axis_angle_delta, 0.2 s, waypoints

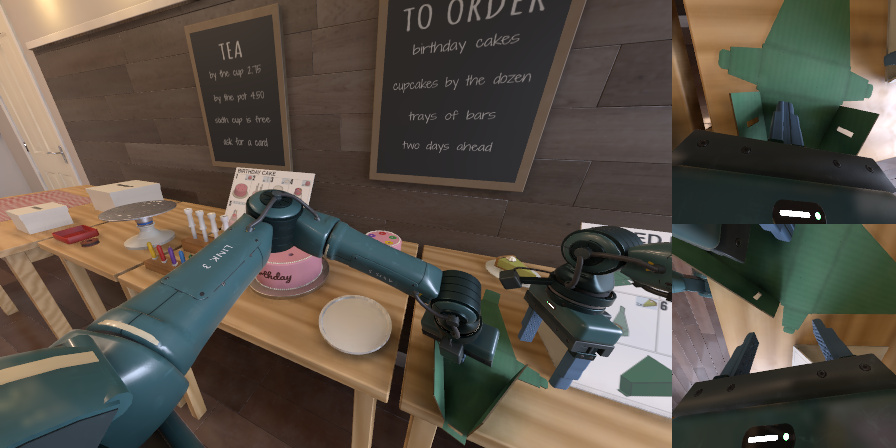R 523 -112 70, -3 3 -100, 93 37 -2, 76. L 502 4 17, 39 -16 -91, -18 -98 10, 0. Base. Head 32 23. Camera 107 49 431, 78 49 -39, 53 -85 0

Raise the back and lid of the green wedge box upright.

right position: 2.2 -0.4 -4.0; rotation: -0.14 -0.02 -0.99 11.4
left position: -0.1 0.0 -0.9; rotation: -0.16 0.99 0.02 0.7; gripper: 0.0
base: 0.0 0.0 0.0
